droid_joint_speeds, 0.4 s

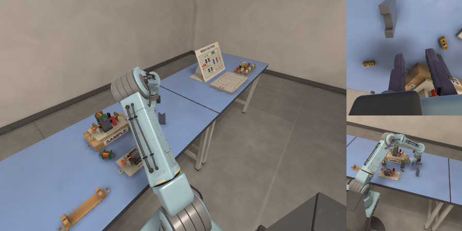R joints 15 50 -36 79 10 72 64, 559 -344 891, 0 -1 -100, -66 75 0, 30. Torso joints 461. Base. Camera -4 121 1458, 50 -57 -65, -75 -66 0

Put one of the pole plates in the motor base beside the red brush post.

[0.13, 0.19, -0.03, -0.33, 0.00, 0.19, 0.14, 0.59, 0.000, 0.000, 0.000, 0.000]
